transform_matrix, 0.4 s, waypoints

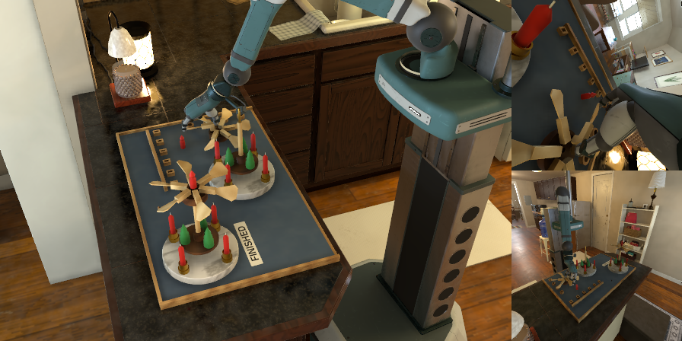R 531 -376 982, -11 -37 -92, 99 -16 -5, 55, tips 15 0 125, 15 94 126, 6 45 63. Base. Camera 955 994 2008, -31 -70 -65, -91 41 -1
matrix: 0.132 0.986 -0.105 0.531 0.913 -0.162 -0.374 -0.376 -0.386 -0.047 -0.922 0.982; gripper: 0.055; thumb: 0.015 0.000 0.125; index: 0.015 0.094 0.126; middle: 0.006 0.045 0.063
base: 0.000 0.000 0.000

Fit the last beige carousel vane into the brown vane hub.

matrix: 0.140 0.986 -0.085 0.531 0.905 -0.163 -0.392 -0.376 -0.401 -0.022 -0.916 0.975; gripper: 0.040; thumb: 0.015 0.016 0.125; index: 0.016 0.078 0.127
